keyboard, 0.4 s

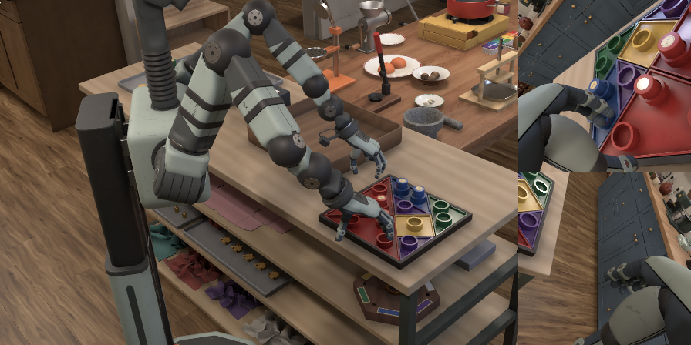R 141 835 1067, 0 100 0, 99 0 12, 81, tips 13 -10 103, 18 89 104, 3 90 105, -11 90 102. L 206 948 1477, 0 100 -1, -94 0 33, 45, tips 13 -10 105, 20 -68 106, 5 -68 105, -8 -34 55. Base. Camera 1039, -5 53 85, 100 9 0

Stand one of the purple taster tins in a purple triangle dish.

L> a24 r9 w91 q11
